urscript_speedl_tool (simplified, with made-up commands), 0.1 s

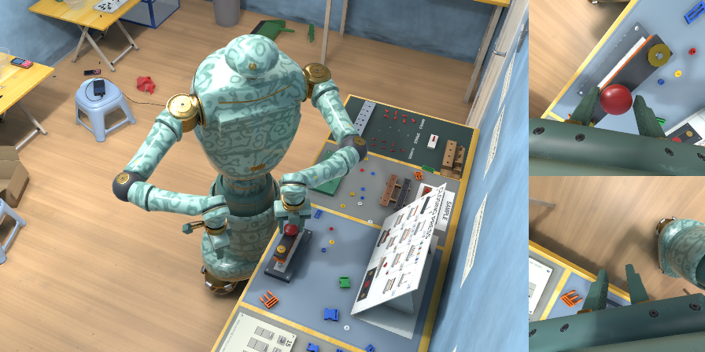R -136 1361 952, 0 100 0, -38 0 92, 27. L 95 1338 1024, 0 100 0, 100 0 9, 52. Base. Camera 1479, 1 73 68, 100 -1 0

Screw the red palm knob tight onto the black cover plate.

right: speedl(in_tool([0.000, 0.000, 0.000, 0.00, 0.00, 0.00]), a=5)
right: rq_move(192)
left: speedl(in_tool([-0.001, -0.004, 0.003, -0.04, 0.01, -1.64]), a=5)
left: rq_move(135)
set_base([0.000, 0.000, 0.00])
